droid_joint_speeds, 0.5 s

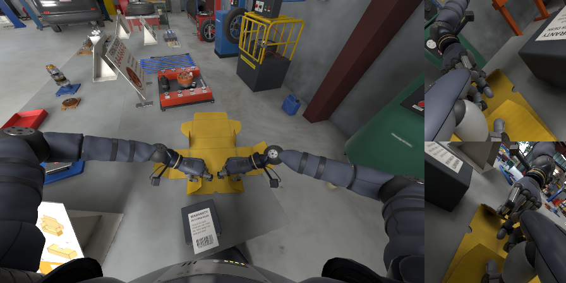R joints 54 50 -83 105 115 -38 -68, 409 -64 840, -2 33 -94, -4 94 33, 21, tips 17 22 107, 17 72 108, 6 43 75, -10 40 66, -21 39 60. L joints 83 41 -121 103 -25 26 82, 401 41 841, -5 -33 -94, 15 93 -33, 21, tips 17 -21 107, 17 -72 108, 6 -43 75, -10 -40 66, -22 -39 60. Torso joints 705. Base. Head 0 49. Camera 130 0 1414, 65 0 -76, 0 -100 0

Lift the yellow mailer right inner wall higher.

[0.57, 0.12, -0.17, 0.28, -0.38, -0.35, 0.74, 0.69, 0.001, 0.002, -0.002, 0.000, 0.000, 0.000, 0.000, 0.000, 0.000, 0.000, 0.000, 0.000, 0.000, 0.000, 0.000, 0.99, -0.19, -0.71, 0.42, -0.08, -0.34, 0.76, 0.70, 0.001, -0.002, -0.001, 0.000, 0.000, 0.000, 0.000, 0.000, 0.000, 0.000, 0.000, 0.000, 0.000, 0.000, 0.000, 0.000, 0.000, 0.000, 0.000, 0.00, 0.00]
